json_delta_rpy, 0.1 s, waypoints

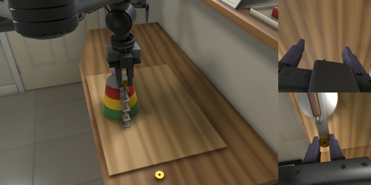R 344 -343 205, 0 0 -100, 100 -5 0, 24. L 616 336 119, 0 0 -100, 91 -42 0, 94. Base. Camera 172 -986 673, 26 75 -61, 95 -32 0

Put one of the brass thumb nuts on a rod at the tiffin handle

{"right": {"position": {"x": -0.1, "y": 0.1, "z": -4.8}, "rotation": {"roll": 0.4, "pitch": 0.1, "yaw": 0.1}, "grip": 0.00}, "left": {"position": {"x": 0.2, "y": -0.2, "z": 0.6}, "rotation": {"roll": 0.0, "pitch": 0.2, "yaw": -0.3}}, "base": {"forward": 0.1, "left": 0.1, "turn_left": 0.0}}
